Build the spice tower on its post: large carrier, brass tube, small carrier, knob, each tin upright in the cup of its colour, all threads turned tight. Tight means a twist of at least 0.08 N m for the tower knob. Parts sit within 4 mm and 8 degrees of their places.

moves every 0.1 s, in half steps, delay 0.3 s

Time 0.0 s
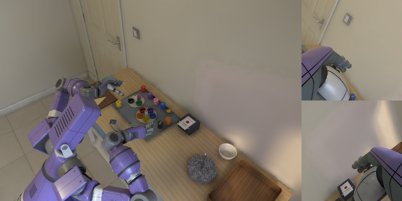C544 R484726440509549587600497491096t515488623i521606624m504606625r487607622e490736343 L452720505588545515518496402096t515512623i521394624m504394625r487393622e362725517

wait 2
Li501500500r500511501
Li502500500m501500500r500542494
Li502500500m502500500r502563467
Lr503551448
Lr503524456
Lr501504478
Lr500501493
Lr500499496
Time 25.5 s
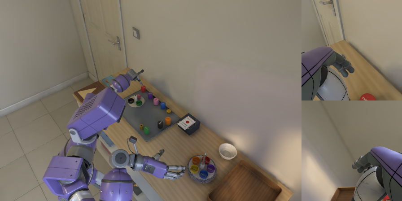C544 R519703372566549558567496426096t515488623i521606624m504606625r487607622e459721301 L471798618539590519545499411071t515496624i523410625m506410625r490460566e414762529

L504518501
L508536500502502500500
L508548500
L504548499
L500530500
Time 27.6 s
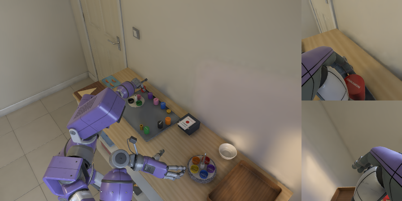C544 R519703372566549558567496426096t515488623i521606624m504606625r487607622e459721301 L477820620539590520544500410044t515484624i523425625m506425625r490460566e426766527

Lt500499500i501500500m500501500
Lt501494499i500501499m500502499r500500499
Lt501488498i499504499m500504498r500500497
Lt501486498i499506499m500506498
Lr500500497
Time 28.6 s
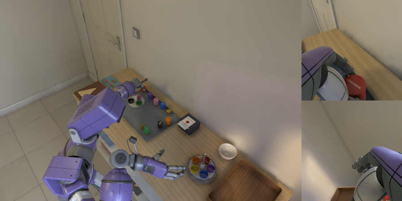C544 R519703372566549558567496426096t515488623i521606624m504606625r487607622e459721301 L477820620539590519544500410036t515480624i523429625m507429625r490460561e426766527

L530416454500516500500
L543440430500524502500
L553468413500530502500r500499498
L558486408500532500500
L561494403498534500500e481514490
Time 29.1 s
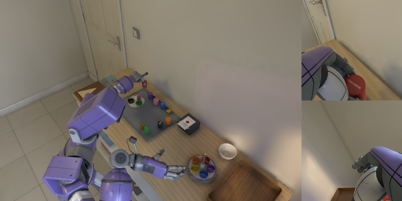C544 R519703372566549558567496426096t515488623i521606624m504606625r487607622e459721301 L481800613541590517537500407036t515481624i523429625m507429625r490459558e418763529

L561496403498534500500e486510493
L559496404500534502500e490508494
L561496403500536502500e497506495
L561494403500536500500e502502500
L562496405498534500500
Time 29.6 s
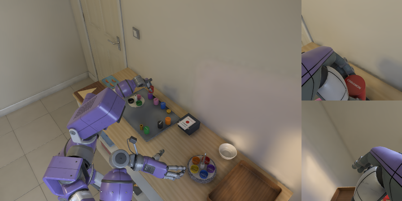C544 R519703372566549558567496426096t515488623i521606624m504606625r487607622e459721301 L496796589543590505510501401036t515481624i523429625m507429625r490458556e413767526

L562496405498534500500
L562492407500532500500
L561496403500534500500
L560494406500534500500e525486510
L560494406500534500500
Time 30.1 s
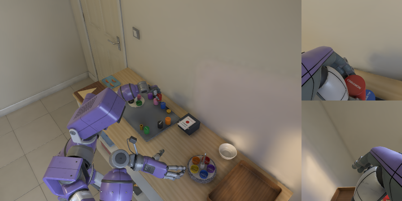C544 R519703372566549558567496426096t515488623i521606624m504606625r487607622e459721301 L513795562541591492477502403036t515481624i523429625m507429625r490458556e415768526

L562494405500534500500
L560494406500532500500
L561492403500534500500
L561494403500534502500
L562494405499534502500
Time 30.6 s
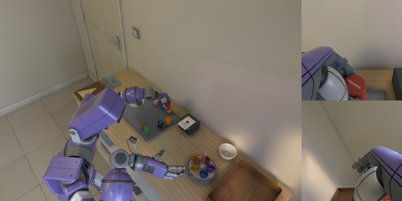C544 R519703372566549558567496426096t515488623i521606624m504606625r487607622e459721301 L527794540537591482452502412036t515481624i523429625m507429625r490458556e421765528

L560494407498532500500t500487497i500507498r499499500
L562494405500532500500
L564494405500534500500
L562494405500534500500
L561494403500532500500
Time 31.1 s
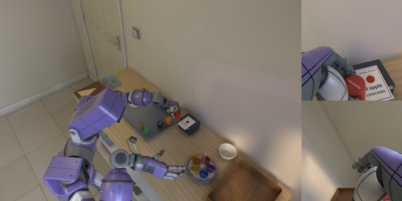C544 R519703372566549558567496426096t515488623i521606624m504606625r487607622e459721301 L544792512528592472427502432036t514481624i524430625m507430625r489457556e440763527

L563494403500532500500
L562494405500532500500
L563494403500534500500
L561494403500534500500
L562494405500532500500
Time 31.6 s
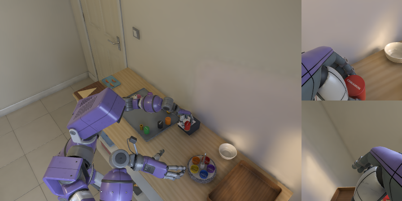C544 R519703372566549558567496426096t515488623i521606624m504606625r487607622e459721301 L559791487518592466410501456036t514481624i524430625m507430625r489457556e459767515

L561494403500532500500
L561496403500532500500t502486498
L557502410500530500500
L552510416500528500500
L539528439500520500500
